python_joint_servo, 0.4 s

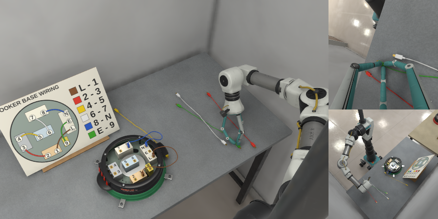R joints 87 62 -110 66 -76 96 -168, 429 -456 13, -49 8 -87, 86 -15 -49, 6, tips 0 -11 200, 8 4 199, -8 5 199. Torso joints 361. Base. Camera -43 218 1127, 54 -34 -77, -52 -85 1
arm.servo_j([1.510, 1.075, -1.913, 1.144, -1.326, 1.670, -2.935])
arm.gripper.move(0.006)
arm.move_thumb(0.000, -0.011, 0.200)
arm.move_index(0.008, 0.004, 0.199)
arm.move_middle(-0.008, 0.005, 0.199)
torso.move(0.361)
base.move(0.000, 0.000, 0.000)

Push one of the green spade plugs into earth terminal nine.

arm.servo_j([1.558, 1.217, -1.967, 1.388, -1.404, 1.652, -2.958])
arm.gripper.move(0.010)
arm.move_thumb(0.000, -0.010, 0.200)
arm.move_index(0.010, 0.006, 0.201)
arm.move_middle(-0.010, 0.007, 0.201)
torso.move(0.360)
